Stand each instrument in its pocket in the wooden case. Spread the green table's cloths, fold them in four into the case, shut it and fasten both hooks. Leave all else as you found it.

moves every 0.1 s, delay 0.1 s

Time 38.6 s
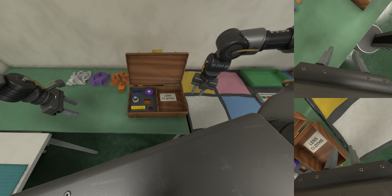C556 R570616340500600500591500458032e624526321 L406609312531594514541500409056e348521257

B536498440
B531498448
B523499461
B512500480
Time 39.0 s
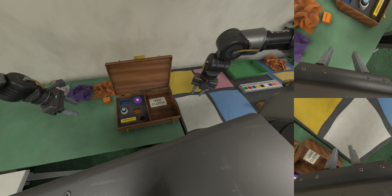C556 R570616340500600500591500458032e624526320 L406609311531594513541499409056e348521256

R499498498 L499499497
R498497497
hold
hold
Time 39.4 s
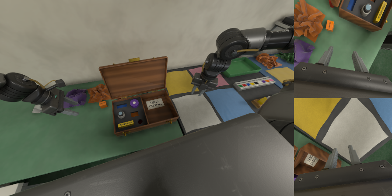C556 R570616340500600500591500458032e623525321 L406609311531594514541500409056e348521257

L500501502
hold
R500500499
hold
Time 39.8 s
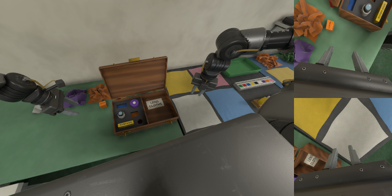C556 R570616340500600500591500458032e623525320 L406609311531594514541500409056e348521256

hold
hold
L502504506500500500494
L503508511501501499500
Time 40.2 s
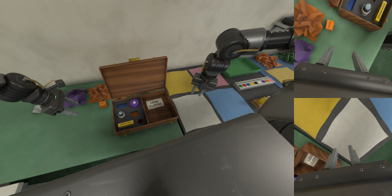C556 R570616340500600500591500458032e623526321 L406609311531594514541500409056e348521256

L505512518501501498500
L507516525501501497500
L509521532501501497500
L510524535502501497500
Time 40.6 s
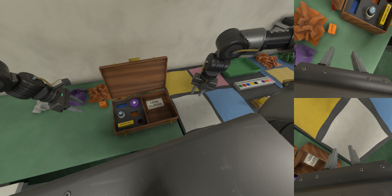C556 R570616340500600500591500458032e623526321 L408614319534593514540499408050e350524263

L511527535502501497500
L511528532502501497500
L512528525502501498500
L511526516
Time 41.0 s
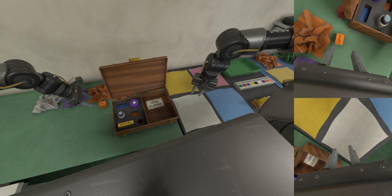C556 R570616340500600500591500458032e623525321 L412625333538591515538499408050e356533275

L510522509e510514514
L507516504e505508508
L504508501e503504504
L501503500
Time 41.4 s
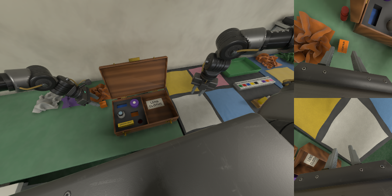C556 R570616340500600500591500458032e623525321 L416634338539591516538500407050e360539281

hold
hold
L504508501500500499500
L508516503
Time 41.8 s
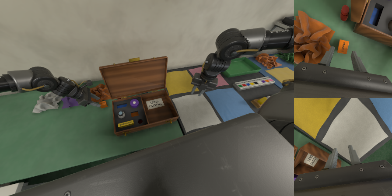C556 R570616340500600500591500458032e623526321 L417635338539591516538500407050e360539282

L509521504
L508519504
L505512502
hold
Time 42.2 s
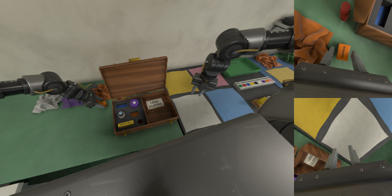C556 R570616340500600500591500458032e623526321 L421644339539591516538499407050e363545285

hold
hold
L500499500500501500460
L500499500500501500460
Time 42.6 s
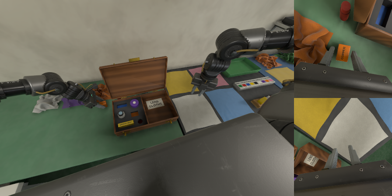C556 R570616340500600500591500458032e623526321 L421644340539591516538500407050e363546285

L500500500500500500460
L500500500500500500461
hold
hold
hold
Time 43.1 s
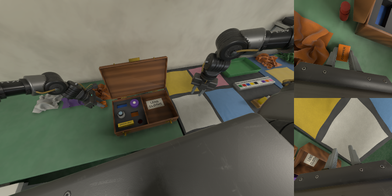C556 R570616340500600500591500458032e623526321 L421644340539591515537500407031e364546285

hold
L500493499
L500486498
L501477495
L503472489
L507467481500502500500
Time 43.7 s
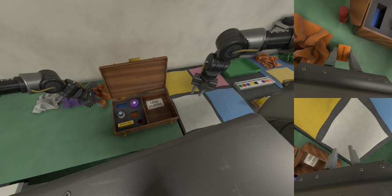C556 R570616340500600500591500458032e623526321 L421638339540591516537500407031e362542284

L511466473500503500500
L513467469500504500500e491475485
L516471469500504500500e494477488
L526478472499504500500e501484498
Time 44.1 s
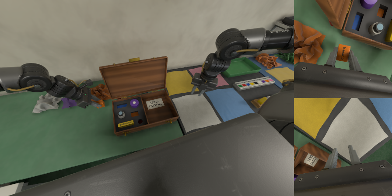C556 R570616340500600500591500458032e623526321 L425625329540591515534501406031e358533278

L535487477499504500500e510490510
L541494481499504500500e517494519
L544496484500503500500e521497523
L545498488500502499500e526498526
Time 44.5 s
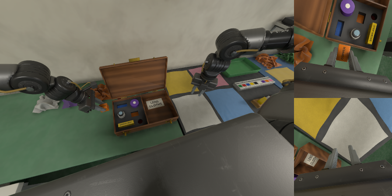C556 R570616340500600500591500458032e623526321 L438618318540591512529500404031e362528281

L546500493500502499500
L546501498500502500500
L547502502
L547504505
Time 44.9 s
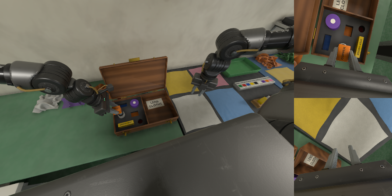C556 R570616340500600500591500458032e623526321 L457618315541591511526500403031e375527293

L543508506
L533515505500501499500e531511519
L521522504e521517513
L509522502
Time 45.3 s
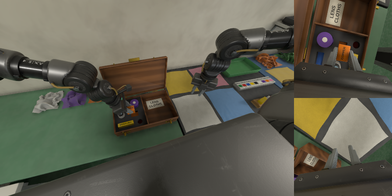C556 R570616340500600500591500458032e623525321 L475622317541591510525500403031e391531304

L502517500
L499509500
hold
hold
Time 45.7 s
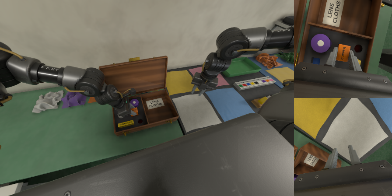C556 R570615340500600500591500458032e623525321 L477628317542590510525500403031e394536306

hold
L500501500
L500502499500500501500
L500503499
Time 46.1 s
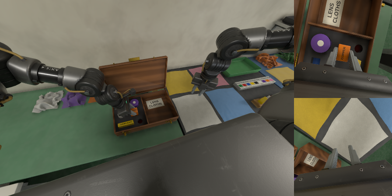C556 R570615340500600500591500458032e623525321 L477629318541590511525500403031e394537306

L500503500
L500504500
L499505500
L499506500
